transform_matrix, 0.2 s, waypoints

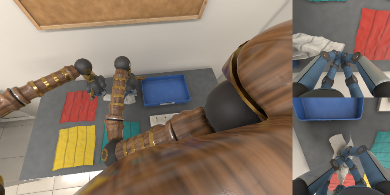R 528 -120 973, 0 0 -100, -39 92 0, 0, tips 0 11 173, 14 -1 172, 0 30 176, -14 1 171. L 603 58 972, 0 0 -100, -39 92 0, 0, tips 0 9 179, 11 1 179, 1 -10 181, -8 -1 183. Base. Head -28 64. Camera 92 -26 1761, 38 -20 -90, -46 -89 0
right matrix: -0.919 -0.394 0.003 0.528 -0.394 0.919 -0.001 -0.120 -0.003 -0.002 -1.000 0.973; gripper: 0.000; thumb: 0.000 0.011 0.173; index: 0.014 -0.001 0.172; middle: 0.000 0.030 0.176; ring: -0.014 0.001 0.171
left matrix: -0.920 -0.393 0.004 0.603 -0.393 0.920 -0.003 0.058 -0.003 -0.005 -1.000 0.972; gripper: 0.000; thumb: 0.000 0.009 0.179; index: 0.011 0.001 0.179; middle: 0.001 -0.010 0.181; ring: -0.008 -0.001 0.183
base: 0.000 0.000 0.000
head: -0.480 1.119

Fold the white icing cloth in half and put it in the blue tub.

right matrix: -0.920 -0.392 -0.002 0.529 -0.392 0.920 0.000 -0.120 0.002 0.001 -1.000 0.997; thumb: 0.000 0.018 0.168; index: 0.001 0.000 0.164; middle: 0.000 0.010 0.165; ring: -0.005 0.000 0.165
left matrix: -0.919 -0.393 0.003 0.601 -0.393 0.919 0.012 0.058 -0.007 0.010 -1.000 0.997; thumb: 0.000 -0.013 0.165; index: -0.019 0.000 0.158; middle: 0.000 0.024 0.157; ring: 0.031 0.000 0.157
